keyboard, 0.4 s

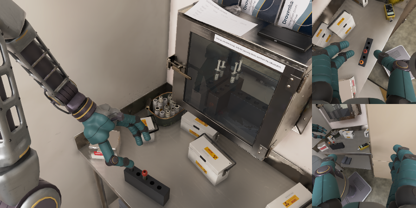R 62 727 -120, 48 40 78, 79 18 -58, 202, tips 0 -119 232, 37 116 235, 0 116 235, -37 116 235. L -79 837 635, 63 77 -11, -29 11 -95, 72, tips 0 51 232, 37 -65 235, 0 -49 235, -37 -125 231. Camera 1106, 1 68 73, 100 -1 0

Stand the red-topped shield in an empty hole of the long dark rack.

esc
